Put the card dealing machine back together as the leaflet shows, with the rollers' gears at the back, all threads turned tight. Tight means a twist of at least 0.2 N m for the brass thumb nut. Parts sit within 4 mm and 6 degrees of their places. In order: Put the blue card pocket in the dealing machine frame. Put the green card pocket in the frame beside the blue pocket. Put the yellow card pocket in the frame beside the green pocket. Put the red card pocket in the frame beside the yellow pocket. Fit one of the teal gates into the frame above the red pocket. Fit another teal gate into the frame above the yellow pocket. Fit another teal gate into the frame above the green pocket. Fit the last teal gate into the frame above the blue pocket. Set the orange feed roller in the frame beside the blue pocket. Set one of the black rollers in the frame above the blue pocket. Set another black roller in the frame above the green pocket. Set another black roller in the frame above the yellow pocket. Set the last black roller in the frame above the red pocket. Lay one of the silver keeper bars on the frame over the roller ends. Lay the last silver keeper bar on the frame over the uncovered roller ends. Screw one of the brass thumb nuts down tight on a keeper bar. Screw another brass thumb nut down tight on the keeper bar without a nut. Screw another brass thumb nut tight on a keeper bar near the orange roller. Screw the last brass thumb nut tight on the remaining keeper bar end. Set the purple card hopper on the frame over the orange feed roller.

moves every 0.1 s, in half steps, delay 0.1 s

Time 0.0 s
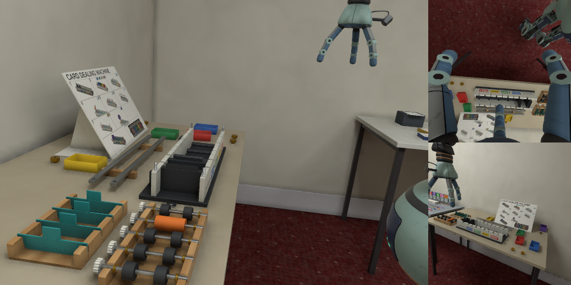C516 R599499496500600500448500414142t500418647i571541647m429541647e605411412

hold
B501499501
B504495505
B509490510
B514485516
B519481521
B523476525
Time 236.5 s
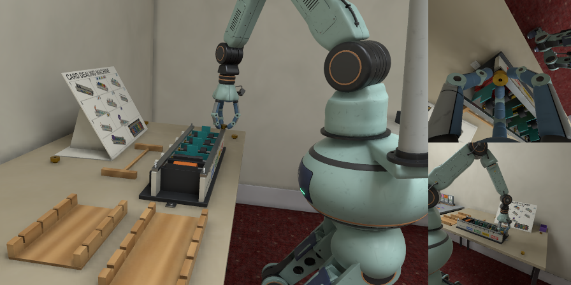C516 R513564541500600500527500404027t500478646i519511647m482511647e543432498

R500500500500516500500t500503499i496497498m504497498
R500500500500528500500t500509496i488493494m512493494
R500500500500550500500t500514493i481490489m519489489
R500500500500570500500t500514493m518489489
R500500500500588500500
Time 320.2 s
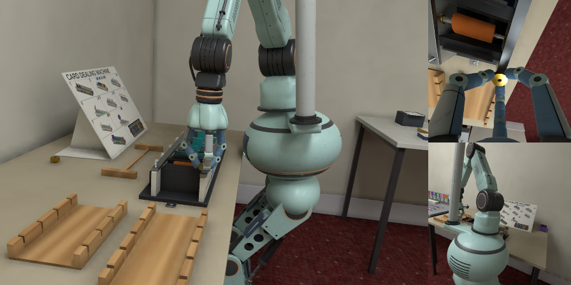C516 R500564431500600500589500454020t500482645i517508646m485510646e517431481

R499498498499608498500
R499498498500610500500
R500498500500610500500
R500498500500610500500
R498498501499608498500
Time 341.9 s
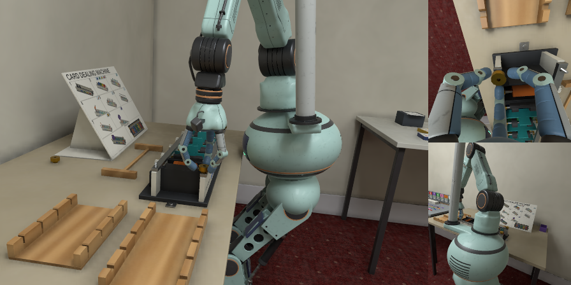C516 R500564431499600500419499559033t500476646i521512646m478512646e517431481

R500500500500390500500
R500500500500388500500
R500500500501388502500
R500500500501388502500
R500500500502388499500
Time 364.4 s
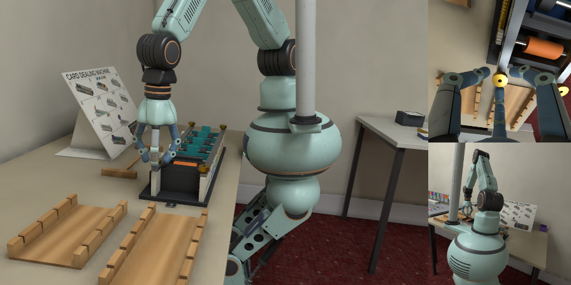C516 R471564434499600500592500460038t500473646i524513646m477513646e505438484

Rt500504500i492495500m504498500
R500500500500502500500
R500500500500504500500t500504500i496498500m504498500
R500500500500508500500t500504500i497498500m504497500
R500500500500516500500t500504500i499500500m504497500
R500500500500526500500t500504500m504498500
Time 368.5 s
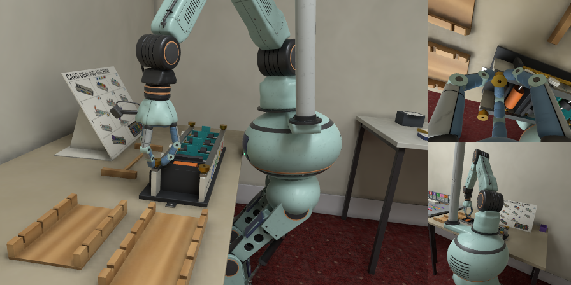C516 R471565434500600500529500596020t500482645i515508646m484509646e504438484

R502496499500494500500t500499500i499500500m501500500
R500496500500476500500t500498500i502501500m498501500
R500496500500454500500t500496500i503502500m497502500
R500498500500426500500i503501499m497502499
R500500500500402500500
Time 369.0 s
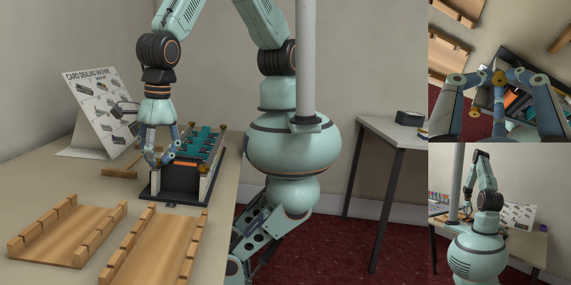C516 R471564434500600500504500600026t500478645i518510646m481510646e505438484

R500500500500392500500i503501500m498501500
R501500502501388502500t500498501i503502501m498501501
R501500502501386502500
R500500500500388500500t500498501i502502501m499501501
R500500500500388500500t500498500m499501500
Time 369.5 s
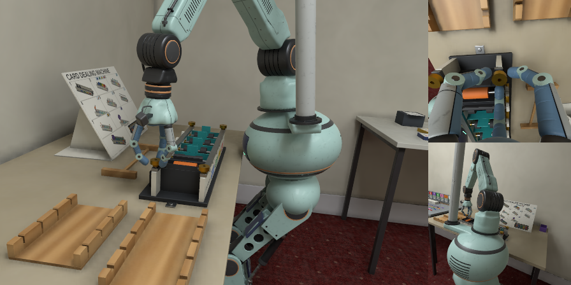C516 R471564434499600500417500556033t500476646i521512646m478512646e505437484

R500500500500390500500i501501500
R500500500501388502500t500499500
R500500500501390502500
R500500500503388501500
R500500500502388499500
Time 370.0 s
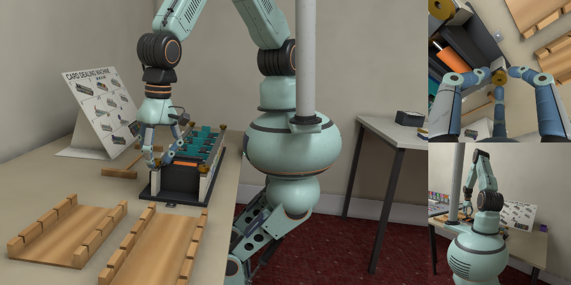C516 R471564434499600499409499458036t500474646i522513647m477513646e505437484

R500500500500388500500
R500500500500390500500
R500500500501390502500
R500500500501390502500
R500500500501386502500
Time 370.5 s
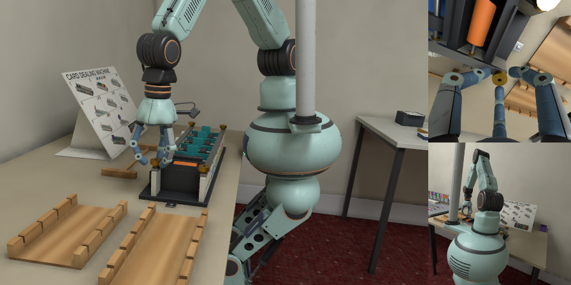C516 R471564434499600500490500400036t500474646i523513647m477513646e505438484

R500500500502388499500
R500500500502388499500
R500500500501388502500
R500500500501388502500
R500500500500388500500
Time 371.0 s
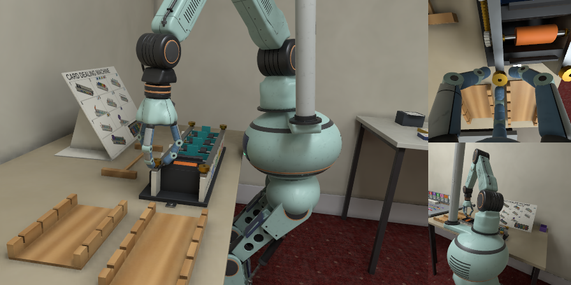C516 R471564434500600500582500442036t500474646i523513647m477513646e505438484

R500500500500390500500
R500500500500388500500
R500500500501390502500
R500500500501394502500
R500500500500420500500
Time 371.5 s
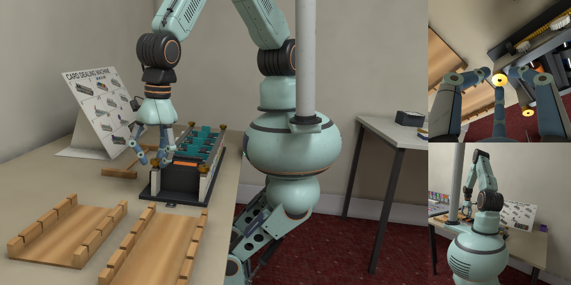C516 R471564434500600500595500531036t500474646i523513647m477513646e505438484

R500502500500450500500
R500502500500476500500
hold
hold
hold
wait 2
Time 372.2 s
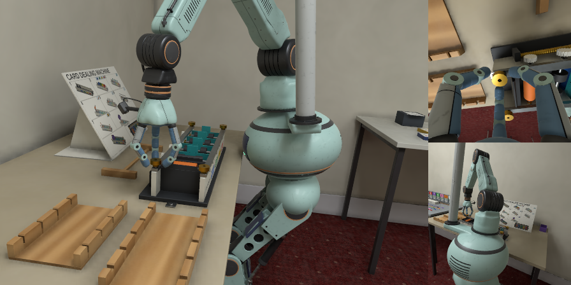C516 R471564434500600500574500568036t500474646i523513647m477513646e505438484

R498502501
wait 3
R502498499t500505500i496498500m504498500
R502498499500502500500
R502500499500504500500t500505500i496498500m504498500
R500500500500508500500t500505500i496498500m504498500
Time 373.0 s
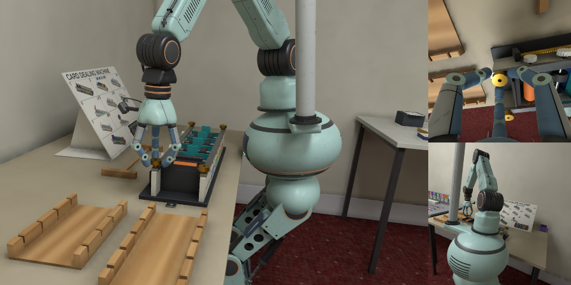C516 R471564434500600500574500567030t500478646i520512647m480511647e505438484

R500500500500516500500t500501500i499500500m501500500
R500500500500526500500t500505498i493496497m507496497
R500500500500548500500t500510495i487492493m513493493
R500500500500572500500t500508496i490494495m509494495
R500498500500588500500t500509496i489494494m510494495
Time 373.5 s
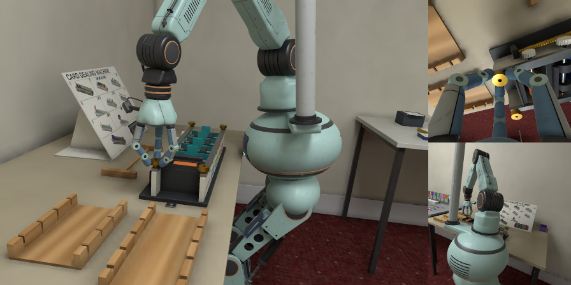C516 R471564434500600500588500548022t500481646i517509646m484509646e505438484

R500498500499598498500t500511495i486493493m512492494
R500498500499604498500t500513494i483491491m515491492
R500498500500608500500t500515493i481490489m517490490
R500498500500606500500
R500498500500606500500
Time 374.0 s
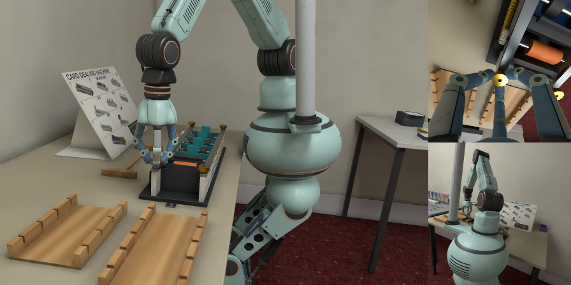C516 R471564434500600500592500461020t500482646i516509646m485509645e504438484

R500498500500606500500t500514493
R502498499500606500500
R502498499499606498500i482491490m515491491
R502498499499606498500
R502498499500606500500
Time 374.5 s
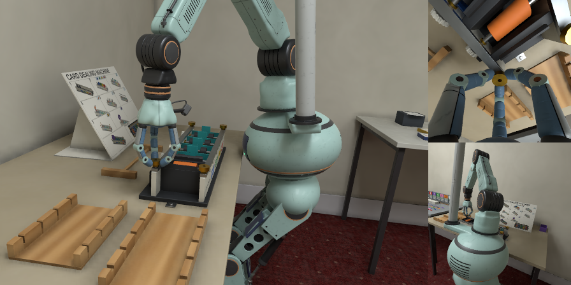C516 R471564434500600500519500402020t500482646i516509646m485508645e504438484

R502498499500606500500
R502498499500606500500
R499498498498606501500
R499498498498606501500
R499498498500604500500i484490490m516492491
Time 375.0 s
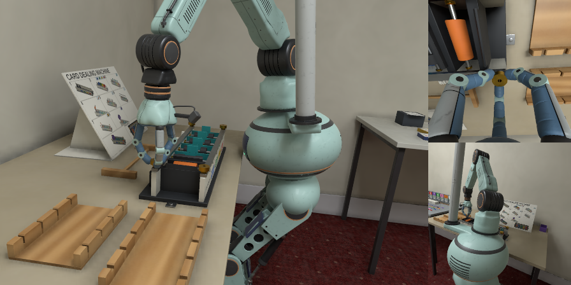C516 R471564434500600500428500431020t500482646i516509646m484508645e504438484

R499498498500606500500
R499498498498606501500
R499498498498606501500
R499498498499606498500
R499498498499604498500
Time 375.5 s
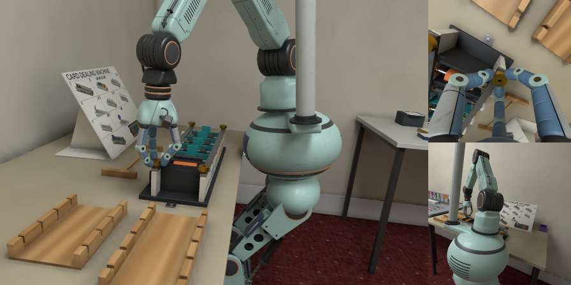C516 R471565434500600500402500522020t500482646i516509645m484508645e504438484

R499498498498606501500
R500498500499606503500
R499496498500606500500
R499498498500606500500
R500498500500600500500
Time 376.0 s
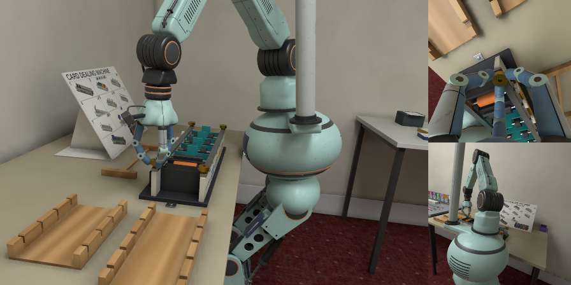C516 R471565434500600500455500590020t500482646i516509646m485509645e504438484

R500496500500584500500
R500498500500562500500i482490489m516490490
R500498500500534500500
R500496500500512500500
hold
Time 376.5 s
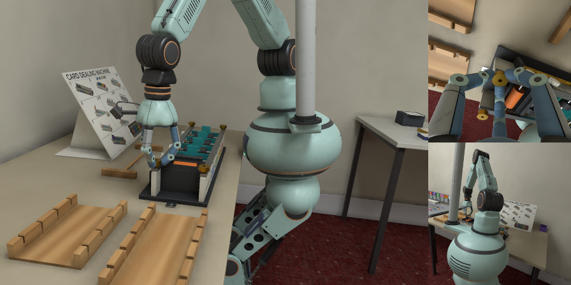C516 R471565434500600500529500596020t500482646i516509646m485509645e504438484

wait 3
R500494500
hold
hold
Rt500511495i486492493m513493493
R500494500500494500500t500504499i495497498m505498498
R500494500500476500500t500499500i501500500m499500500
R500496500500454500500t500497500i503501500m497501500
